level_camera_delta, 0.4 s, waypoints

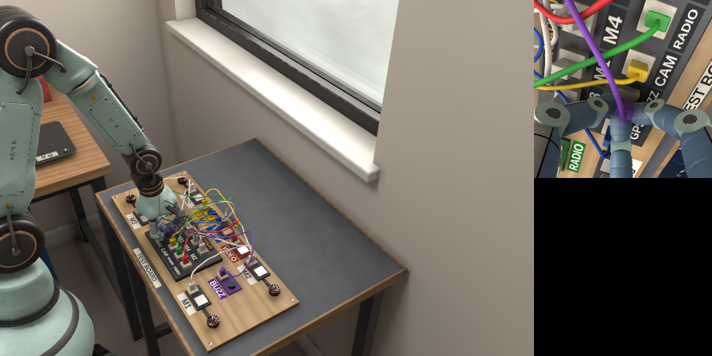R -255 883 923, 8 99 7, -93 11 -35, 3, tips 0 -13 146, 4 11 143, -5 0 140. Base. Camera 934, 0 61 79, 100 0 0

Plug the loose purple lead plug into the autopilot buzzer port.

R499505500497501504497t500513494i491486493m506499498 B500500500
